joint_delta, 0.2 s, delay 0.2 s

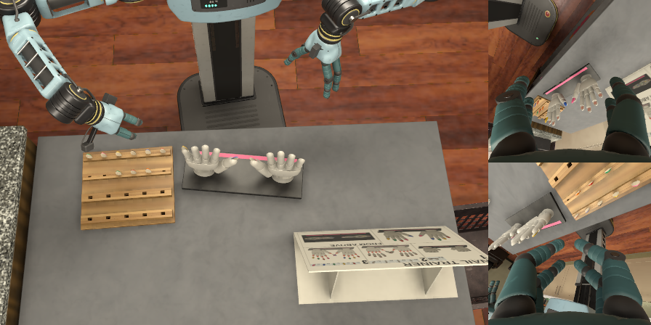R joints 124 81 -118 110 -58 87 -25, 396 -295 237, -10 44 -89, -63 -72 -29, 13, tips 19 -15 131, 19 15 131, -19 15 131, -19 -15 131. L joints 85 70 -61 139 103 -93 -74, 343 174 276, 15 -21 -96, 81 58 0, 112, tips 18 66 131, 19 -66 131, -19 -66 131, -19 66 131. Torso joints 720. Base. Camera 994 -103 1445, -35 6 -93, 16 99 0

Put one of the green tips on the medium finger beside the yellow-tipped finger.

R473588497399553545624499t500500500i500500500m500500500r500500500 L500499500500499499501500t500499500i500500500m500500500r500500500 B500500500
